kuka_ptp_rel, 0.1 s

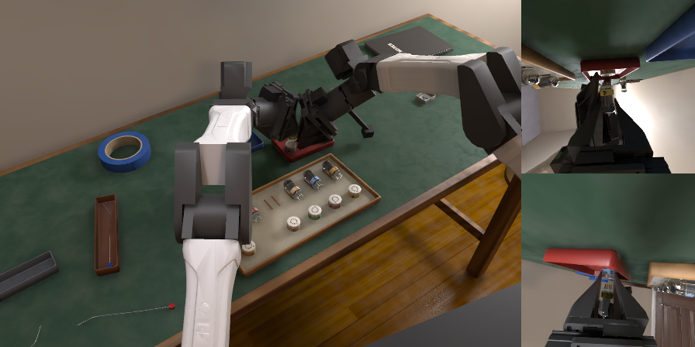R joints 12 66 49 31 46 -52, 637 -84 21, 25 76 -59, -96 25 -8, 20. L joints 23 70 40 13 47 -26, 638 -59 68, 29 -87 -40, 95 31 1, 21. Camera -59 261 686, 67 -24 -70, -36 -93 -3

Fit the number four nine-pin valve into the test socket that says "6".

L: GRIP(10.8)
